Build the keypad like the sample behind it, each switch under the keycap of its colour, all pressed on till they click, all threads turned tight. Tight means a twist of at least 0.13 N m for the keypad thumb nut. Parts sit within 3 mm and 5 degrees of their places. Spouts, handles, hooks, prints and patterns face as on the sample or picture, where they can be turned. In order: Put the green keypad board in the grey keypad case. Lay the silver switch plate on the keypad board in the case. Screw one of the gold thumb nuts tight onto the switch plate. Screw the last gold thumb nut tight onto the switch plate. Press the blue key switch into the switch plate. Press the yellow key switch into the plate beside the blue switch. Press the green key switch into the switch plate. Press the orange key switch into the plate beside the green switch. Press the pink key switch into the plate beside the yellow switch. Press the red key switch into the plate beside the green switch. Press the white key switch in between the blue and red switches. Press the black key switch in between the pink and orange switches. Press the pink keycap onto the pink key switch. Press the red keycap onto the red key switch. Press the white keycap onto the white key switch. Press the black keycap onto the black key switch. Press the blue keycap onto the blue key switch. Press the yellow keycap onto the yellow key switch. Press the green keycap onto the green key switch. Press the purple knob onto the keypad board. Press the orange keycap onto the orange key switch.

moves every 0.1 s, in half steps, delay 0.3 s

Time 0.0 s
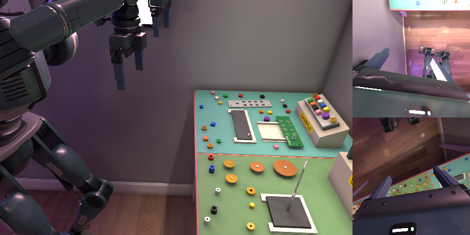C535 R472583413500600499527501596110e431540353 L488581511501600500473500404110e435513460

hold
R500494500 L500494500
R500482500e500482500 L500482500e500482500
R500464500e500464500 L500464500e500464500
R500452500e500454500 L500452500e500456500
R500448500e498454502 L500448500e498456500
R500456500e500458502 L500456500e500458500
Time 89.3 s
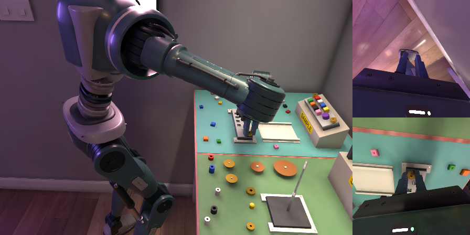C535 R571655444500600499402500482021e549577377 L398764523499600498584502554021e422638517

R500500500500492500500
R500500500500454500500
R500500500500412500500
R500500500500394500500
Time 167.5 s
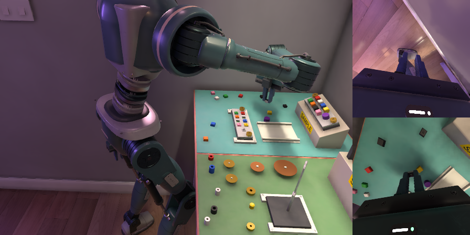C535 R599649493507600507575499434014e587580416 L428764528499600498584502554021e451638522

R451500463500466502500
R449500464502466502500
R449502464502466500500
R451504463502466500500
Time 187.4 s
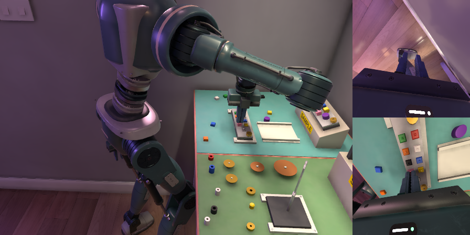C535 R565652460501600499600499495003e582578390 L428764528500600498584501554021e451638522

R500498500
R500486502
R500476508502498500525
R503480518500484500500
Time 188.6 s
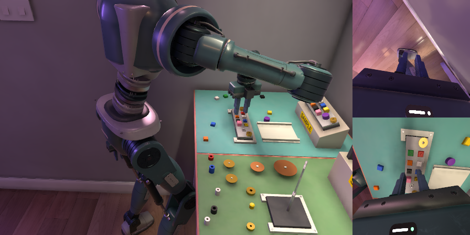C535 R567647470500600499595500530028e585577398 L428764528499600498584502554021e451638522

R509500532500464500500
R509500532500464500500
R507500530500464500500
R507500530500464500500
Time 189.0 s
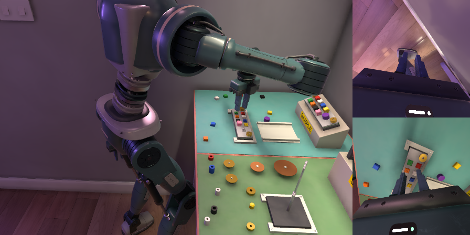C535 R569647477500600499583500555028e587576405 L428764528499600498584502554021e451638522

R507500532500466500500
R507500532500466500500
R507500532502464500500
R507500532502464500500
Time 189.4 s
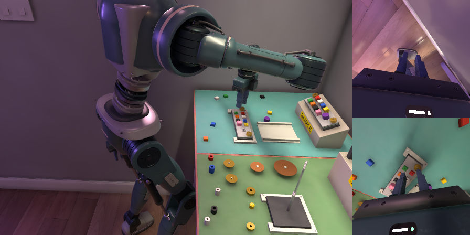C535 R571647483500600499565501576028e588576412 L428764528499600498584502554021e451638522

R507500532500464500500
R507500532500464500500
R507500532500464500500
R507500532500464500500
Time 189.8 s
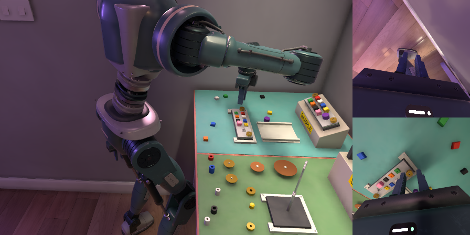C535 R572647491500600499539501592028e588576421 L428764528499600498584502554021e451638522

R507500532502464500500
R507500532502464500500
R509500532500464500500
R509500532500464500500
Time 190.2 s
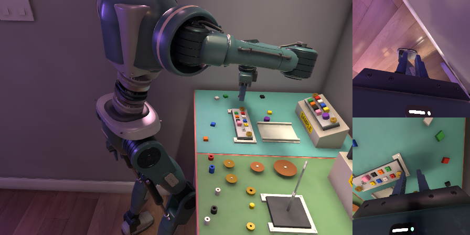C535 R574647497500600499516501599028e588575426 L428764528499600498584502554021e451638522

R507500530500464498500
R507500532500462498500
R507502532500464500500
R507502532500464502500
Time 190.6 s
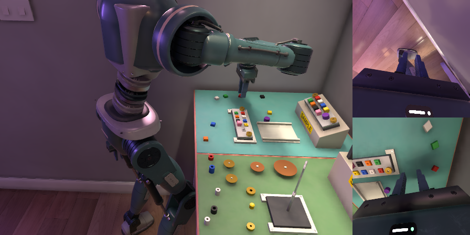C535 R576647504500600499489501599028e587575432 L428764528499600498584502554021e451638522

R507502530502464500500
R507502532502464500500
R507504532500464500500
R507508530500464500500
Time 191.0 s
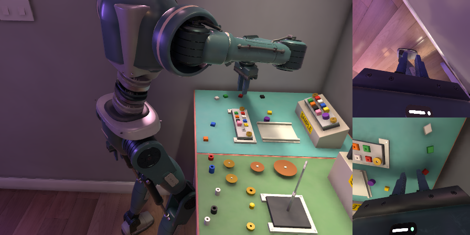C535 R577648511500600499462501592028e586575439 L428764528499600498584502554021e451638522

R507510530500464500500
R507514528500464500500
R507518526500462498500
R505522518502464498500
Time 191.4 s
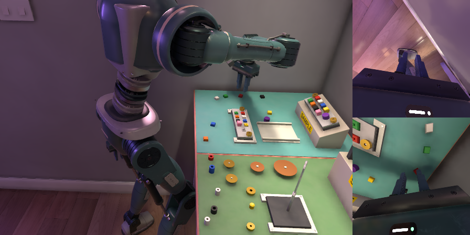C535 R579649518500600499438501579028e584576445 L428764528499600498584502554021e451638522

R502524512502466500500
R502516506500478500500
hold
R500500500
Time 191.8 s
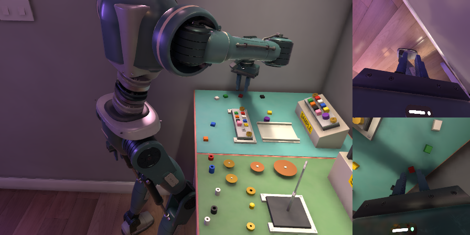C535 R580653523501600499419501559028e581577451 L428764528499600498584502554021e451638522

hold
R500502500
R500512500
R500524500
R502524498
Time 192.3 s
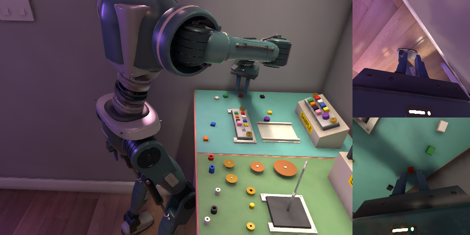C535 R580654523501600499415501553028e580578452 L428764528499600498584502554021e451638522

R500518498
R500512500
hold
R500502500
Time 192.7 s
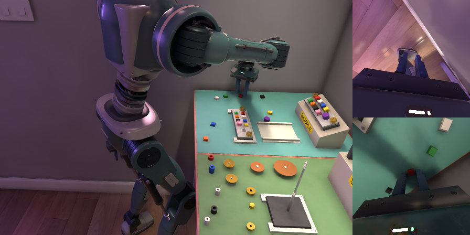C535 R580658523501600499416501554028e579580452 L428764528499600498584502554021e451638522

R500500500500498500485
R500500500
hold
hold
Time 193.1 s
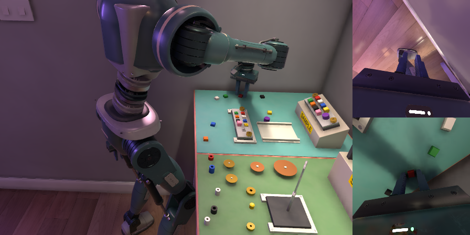C535 R580660523501600499416501554028e579581452 L428764528499600498584502554021e451638522

hold
hold
R500500500500500500495
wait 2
R500480500
R498460494
R495448470500490500500
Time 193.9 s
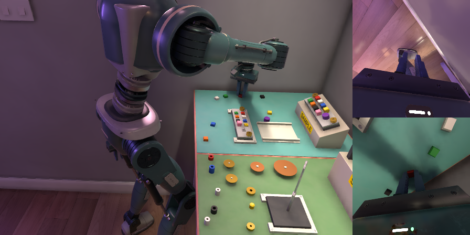C535 R580660523501600499415501553016e579581452 L428764528499600498584502554021e451638522

R492450442500478500500
R490464420500472502500
R485482406498472502500
R483494400498474500500
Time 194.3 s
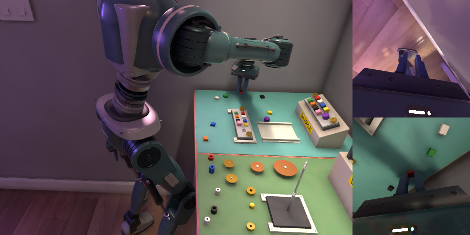C535 R579653521501600499414501550016e582577449 L428764528499600498584502554021e451638522

R485500398500474500500
R485504402500472500500e509486416
R485506412498472502500e504488424
R488508430498472502500e500492440
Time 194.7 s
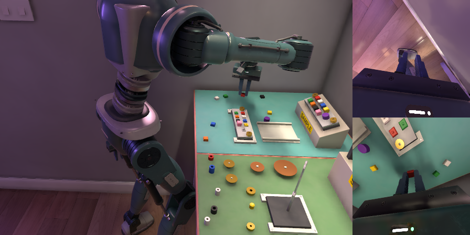C535 R576647502501600500405501532016e588573431 L428764528499600498584502554021e451638522

R493510452498476500500
R497508478500484500500
hold
hold
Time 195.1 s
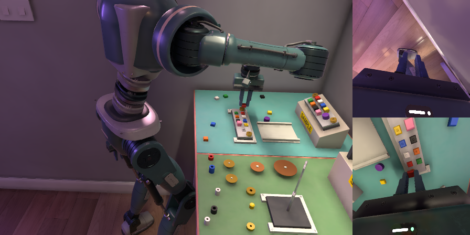C535 R573649483500600500401500511016e589570414 L427764528499600498584502554021e452638522

hold
R500506500
R500514500
R500514502498500498500
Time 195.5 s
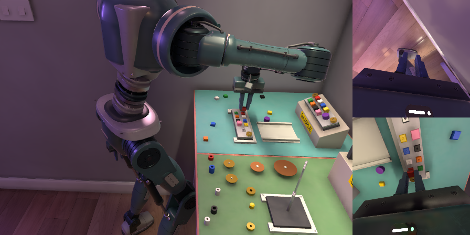C535 R573650480500600500400500504016e589570411 L428764528499600498584502554021e452638522

R500508502
R500508500500500500500
R502508498
R502506500
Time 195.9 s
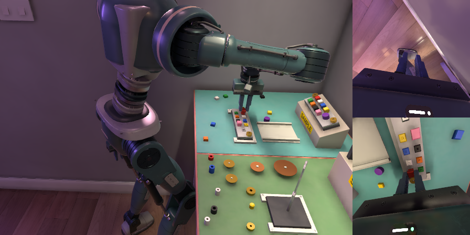C535 R573652480501600499400501504016e589571412 L428764528499600498584502554021e452638522

hold
hold
R500502500
R500500500500500500510
R500500500500500500504
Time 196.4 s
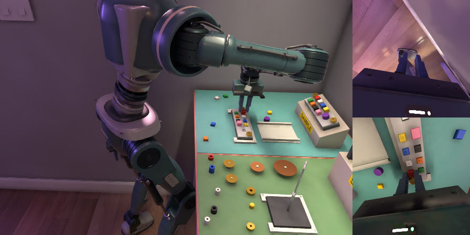C535 R573653480500600499400500504016e589572412 L428764528499600498584502554021e452638522

hold
hold
hold
R500492500
R500484500500500500487
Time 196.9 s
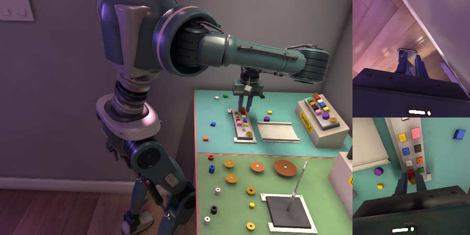C535 R573653480500600499400501504020e589572412 L427764528499600498584502554021e452638522

R500486500
hold
hold
hold
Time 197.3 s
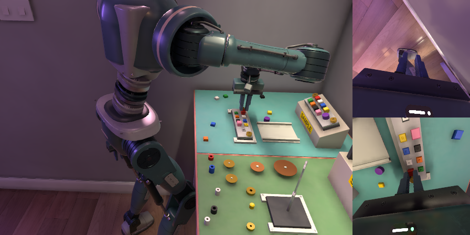C535 R573651480501600499400501504007e589571412 L428764528499600498584502554021e452638522

R500506500
R500512500
R500516500
R500518500
R500528500
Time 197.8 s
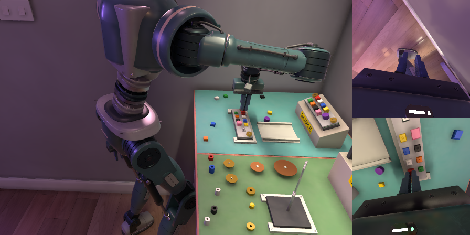C535 R573651480500600499400501504005e589571412 L428764528499600498584502554021e452638522

R500536498
R500536498
hold
hold
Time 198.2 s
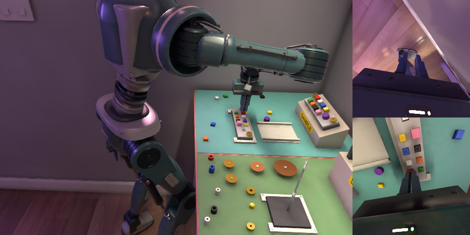C535 R573652480501600499400501504005e589572412 L428764528500600498584501554021e452638522

R500518500
R500498500
R496484506
R490474516502504500524
R479478533502516500500
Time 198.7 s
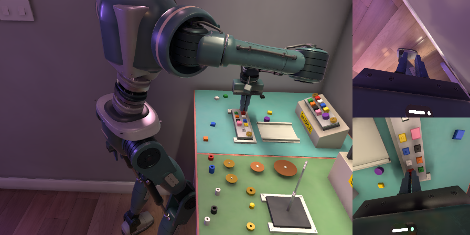C535 R573652480501600499400501504005e589572412 L427764528499600498584501554021e452638522

R473490547500528500500
R470496553500536500500
R470498553500538500500
R470500551500536500500
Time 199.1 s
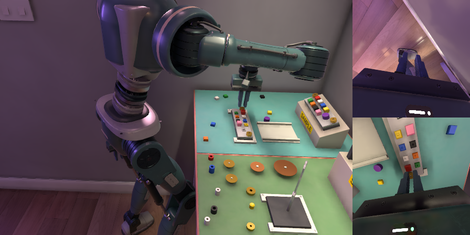C535 R571648484500600499400501509015e589571415 L428764528499600498584502554021e452638522

R470500553500536500500
R470500553500538500500
R470502553500538500500
R470504551500536500500
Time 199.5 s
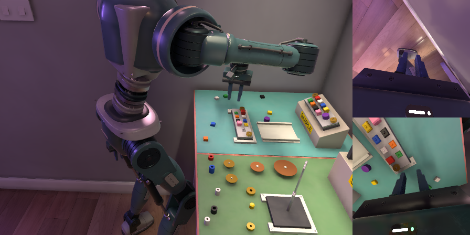C535 R564647495501600499407501536029e588573428 L428764528499600498584502554021e452638522

R470506551500536500500
R472512551502536500500
R473520547502536500500
R479528535500536500500
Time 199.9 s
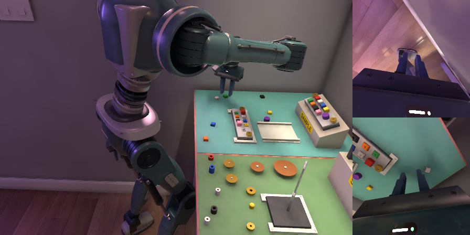C535 R558648507501600499420501560029e585576440 L428764528499600498584502554021e452638522

R487530520500534500500
R494520508500520500500
hold
hold
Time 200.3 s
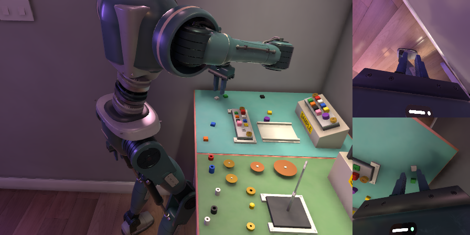C535 R552652516500600499440501580029e581580450 L428764528499600498584502554021e452638522

R502500500502500500500
hold
R500502500
R500512500500502500500
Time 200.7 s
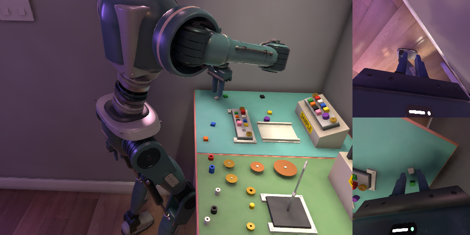C535 R551655517500600499448501585029e579582451 L428764528499600498584502554021e452638522

R500522498500506500500
R500524498
R500520500
R500512500
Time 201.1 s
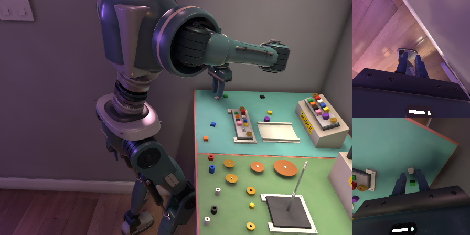C535 R552656518500600499448501586029e579583451 L428764528499600498584502554021e452638522

R500506500
hold
hold
R500500500500500500484
